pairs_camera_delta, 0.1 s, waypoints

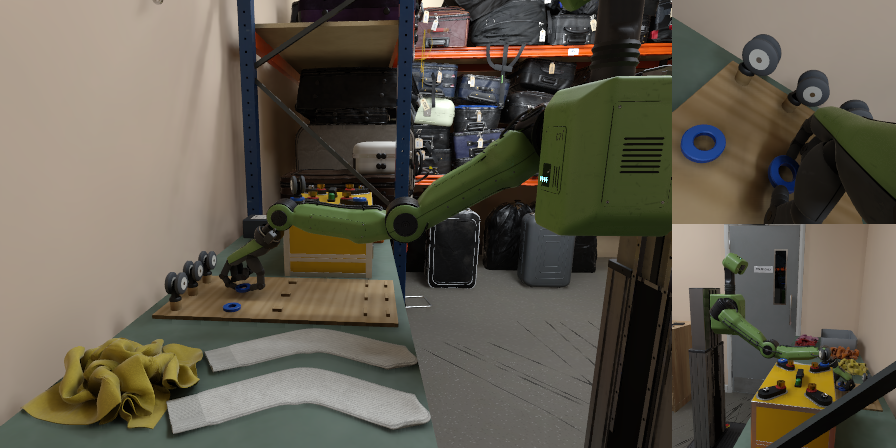R -229 166 1029, 1 98 21, -97 -4 22, 20, tips 17 22 106, 17 71 107, 6 44 67, -10 41 59. Base. Camera 391, 0 -98 -20

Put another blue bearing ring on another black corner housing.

position x=+0 y=-22 z=-5 rotation rx=-0.1 ry=-0.1 rz=+0.0 grip=-14 thumb thumb_x=+1 thumb_y=+6 thumb_z=-2 index index_x=+1 index_y=-6 index_z=-2 middle middle_x=+0 middle_y=+0 middle_z=-3 ring ring_x=+0 ring_y=+1 ring_z=-2 | base forward=+0 left=+0 turn_left=+0.0
